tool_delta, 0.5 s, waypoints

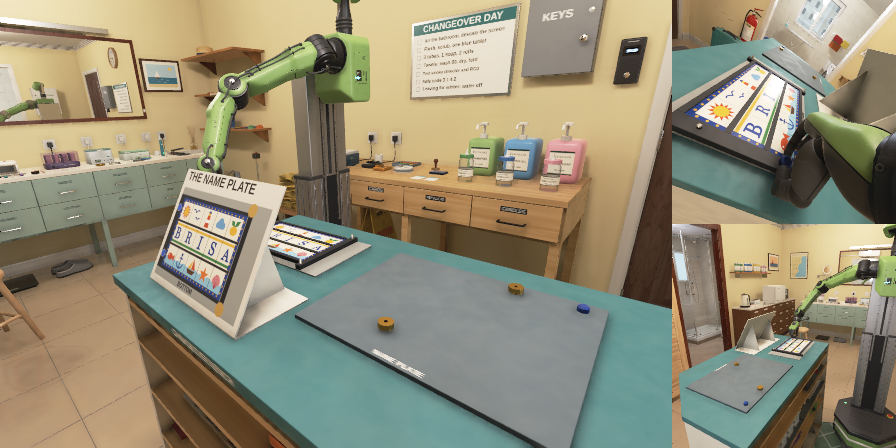R -296 352 979, 4 100 -1, 66 -4 -75, 7, tips 18 31 106, 18 62 108, 6 45 63, -10 43 56. Base. Camera 367, -1 32 95, 100 3 0

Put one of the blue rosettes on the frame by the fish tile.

R500500501500500500511t499493500i499508500m500499506r500499506 B500500500
